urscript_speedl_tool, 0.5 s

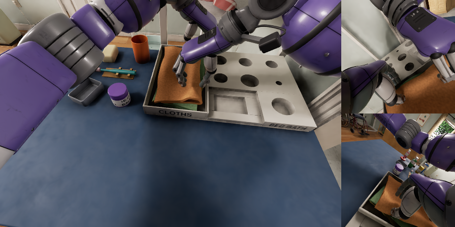R 60 287 295, 0 100 -1, -99 0 16, 34, tips 15 22 124, 21 71 126, 4 71 125, -12 72 122. L 88 285 425, -1 100 0, -99 0 16, 34, tips 15 -23 124, 21 -71 125, 4 -71 125, -13 -72 122. Base. Head 8 56. Camera 355, 0 83 56, 100 0 0

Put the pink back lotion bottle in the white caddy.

speedl(in_tool([0.000, -0.016, -0.013, 0.00, 0.00, 0.00]), a=5) # right
rq_move(165) # right
set_thumb([0.000, 0.000, 0.000]) # right
set_index([0.000, 0.000, 0.000]) # right
set_middle([0.000, 0.000, 0.000]) # right
set_ring([0.000, 0.000, 0.000]) # right
speedl(in_tool([-0.001, -0.015, -0.012, 0.00, 0.00, 0.00]), a=5) # left
rq_move(166) # left
set_thumb([0.000, 0.000, 0.000]) # left
set_index([0.000, 0.000, 0.000]) # left
set_middle([0.000, 0.000, 0.000]) # left
set_ring([0.000, 0.000, 0.000]) # left
set_base([0.000, 0.000, 0.000])
set_head([0.00, 0.00])
